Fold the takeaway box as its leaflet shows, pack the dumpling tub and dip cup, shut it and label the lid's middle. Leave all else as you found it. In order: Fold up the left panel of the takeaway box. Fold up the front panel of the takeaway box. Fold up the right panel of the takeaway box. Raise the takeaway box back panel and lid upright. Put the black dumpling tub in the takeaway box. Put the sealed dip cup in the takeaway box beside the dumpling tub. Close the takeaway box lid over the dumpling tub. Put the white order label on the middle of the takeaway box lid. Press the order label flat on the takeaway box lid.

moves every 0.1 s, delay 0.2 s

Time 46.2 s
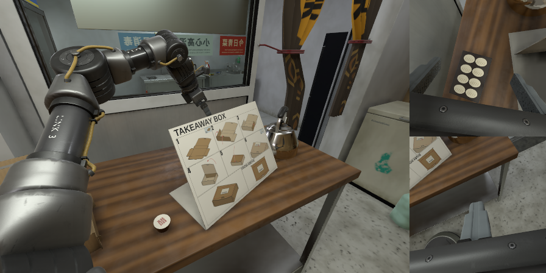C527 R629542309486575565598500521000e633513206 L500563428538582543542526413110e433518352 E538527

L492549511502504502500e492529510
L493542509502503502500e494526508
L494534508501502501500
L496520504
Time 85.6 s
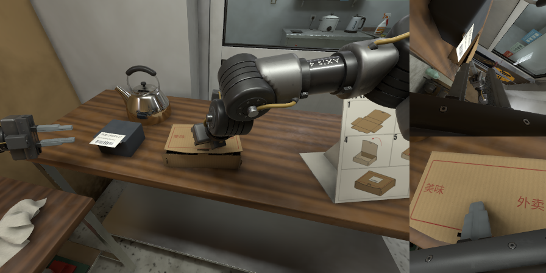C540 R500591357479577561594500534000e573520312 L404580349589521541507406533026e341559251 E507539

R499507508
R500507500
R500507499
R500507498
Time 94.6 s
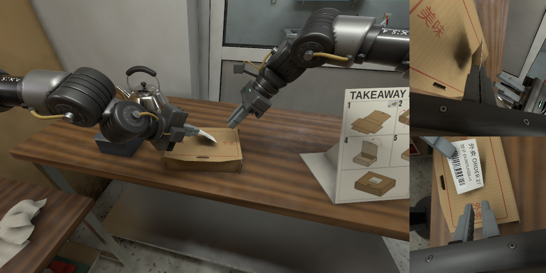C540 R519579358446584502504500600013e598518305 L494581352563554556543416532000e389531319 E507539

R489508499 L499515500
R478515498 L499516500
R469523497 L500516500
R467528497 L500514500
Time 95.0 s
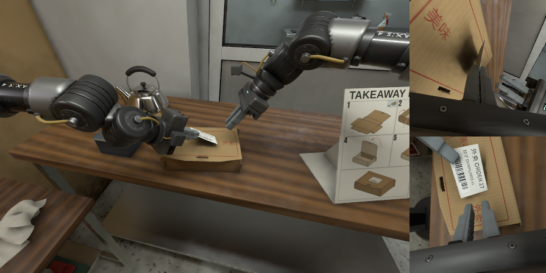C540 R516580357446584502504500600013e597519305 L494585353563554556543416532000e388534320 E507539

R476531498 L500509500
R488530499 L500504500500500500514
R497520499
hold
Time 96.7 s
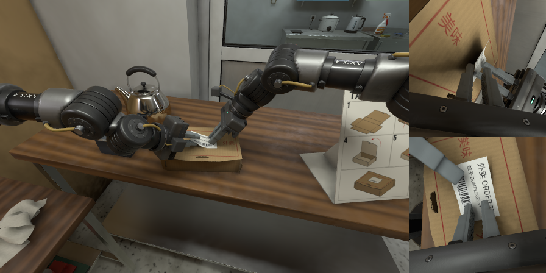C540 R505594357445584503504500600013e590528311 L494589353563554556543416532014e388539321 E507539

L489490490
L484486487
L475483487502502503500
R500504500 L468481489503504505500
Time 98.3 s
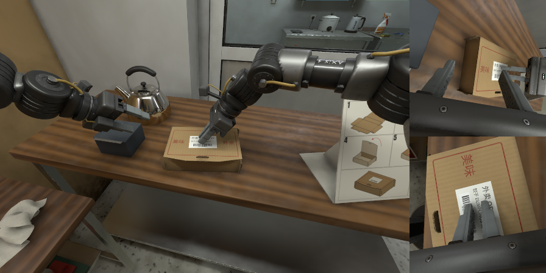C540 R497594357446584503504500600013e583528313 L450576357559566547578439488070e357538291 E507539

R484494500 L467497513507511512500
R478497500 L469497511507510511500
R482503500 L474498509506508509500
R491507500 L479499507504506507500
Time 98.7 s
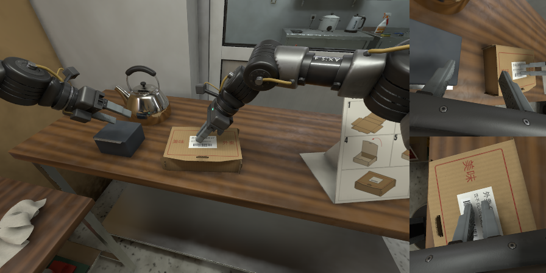C540 R494592357446584502504500600013e580527313 L435574362555570545583455469070e355538287 E507539

R499509501 L489500504502504505500
R501508500 L497500502
hold
hold
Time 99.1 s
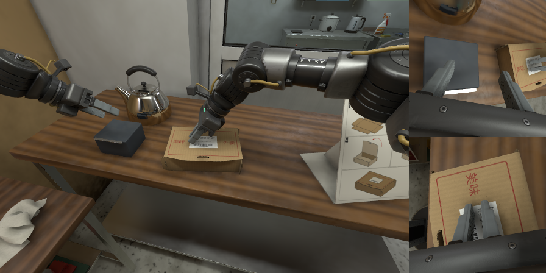C540 R489594357446584502504500600013e576528314 L427573365552573544584465458070e355537286 E507539

hold
R504493499500501500500
R508481498500503500500
R517473495500509501500e522481490
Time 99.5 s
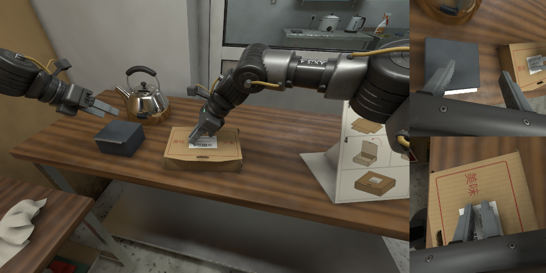C540 R489594357445584503504500600013e576529314 L427573365552573544584466458070e355537286 E507539

R525476490500514501540
R532480488501518501540
R536484488501519501540
R537485488501520502540
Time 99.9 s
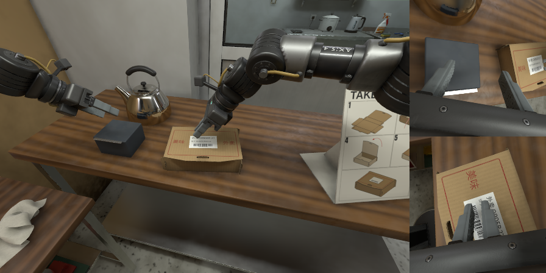C540 R493586356445583507513500599013e584523311 L427573365552573544584466458070e355537286 E507539

R537485488500520502539
R536484487500519501500
R536484488501519501500
R537485488501520501500
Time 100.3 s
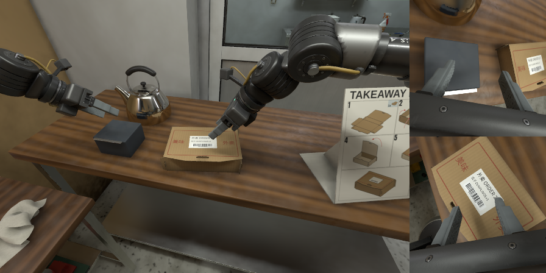C540 R507579351448582524539499592053e601520304 L427573365552573544584466458070e355537286 E507539

R537485488501520501500e525484475
R538485487500520501500e522483474
R537486487500519501500e521484474
R535486488500518501500
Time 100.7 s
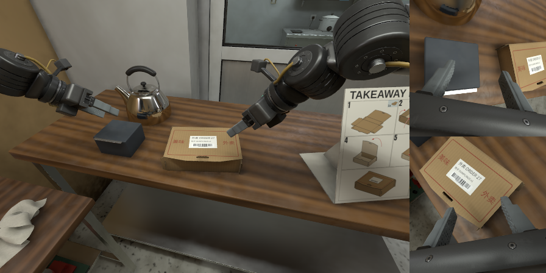C540 R524571345456580540566499575070e612514295 L427573365552573544584466458070e355537286 E507539

R533487489501517501500
R528489490501515501500
R522492492500512501500
R513496496
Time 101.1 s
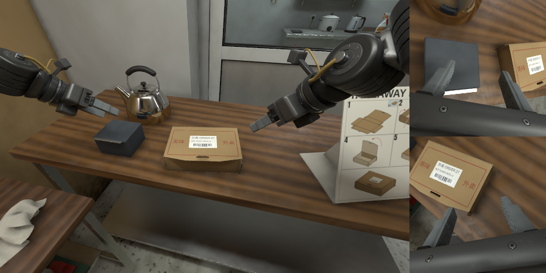C540 R539565340466579551583500555070e620509284 L427573365552573544584466458070e355537286 E507539

hold
R501501500500501499500
hold
hold
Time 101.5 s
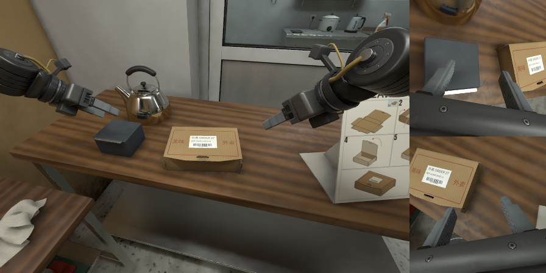C540 R545562338471578555589501546070e623507281 L427573365552573544584466458070e355537286 E507539

hold
R500501500
hold
hold
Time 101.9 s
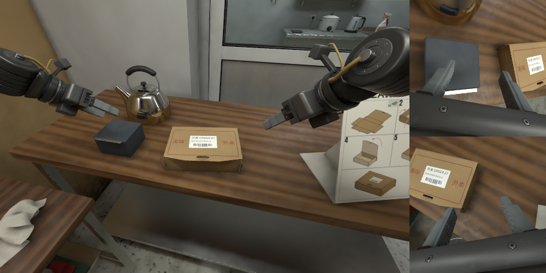C540 R545562338472579555589500545070e623507280 L427573365552573544584466458070e355537286 E507539

hold
hold
hold
L500501500
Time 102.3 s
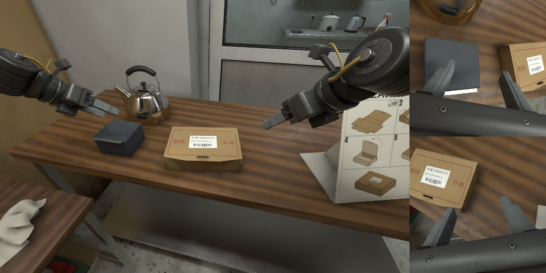C540 R545562338472579555589500545070e622507280 L427573365552573544584466458070e355537286 E507539

hold
hold
hold
hold
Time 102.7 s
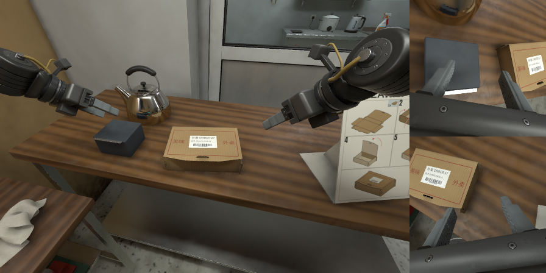C540 R545562338472579555589500545070e622507281 L427573365552573544584466458070e355537286 E507539

done
